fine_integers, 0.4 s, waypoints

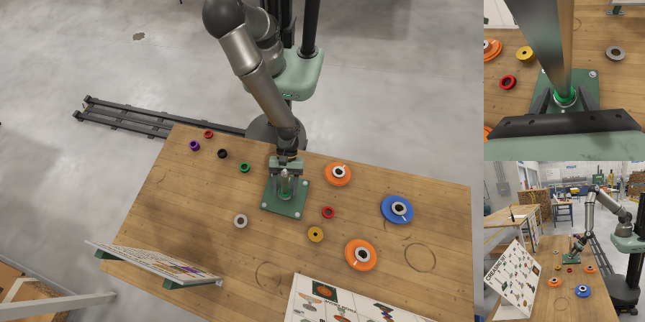R 546 213 827, 69 14 -71, 20 -98 0, 56. Base. Camera 801 280 1632, -36 -28 -89, -33 93 -16
54643,21331,82687,-28244,-2782,-11581,5618,0,0,0

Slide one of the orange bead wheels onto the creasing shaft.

51273,21390,84155,-28246,-2781,-11582,6735,-5,-56,-1
